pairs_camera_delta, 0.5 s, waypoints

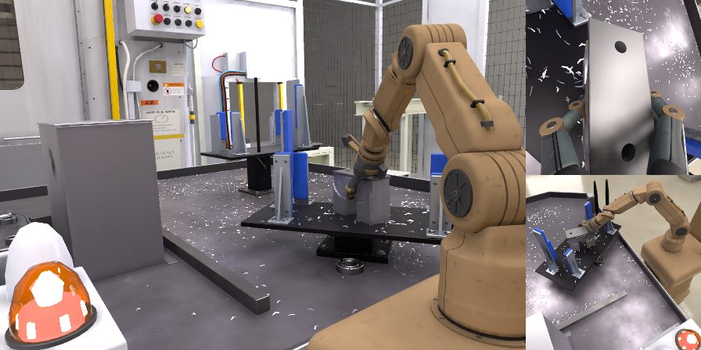R 242 31 924, 5 60 80, 82 -48 32, 54, tips 0 -37 121, 10 34 123, -10 29 123. Camera 365, -4 -98 -17

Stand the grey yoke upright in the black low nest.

position x=+1 y=+2 z=+0 rotation rx=-0.5 ry=+0.2 rz=+0.6 grip=+8 thumb thumb_x=+0 thumb_y=-6 thumb_z=+0 index index_x=+0 index_y=+5 index_z=+0 middle middle_x=+0 middle_y=+6 middle_z=+0
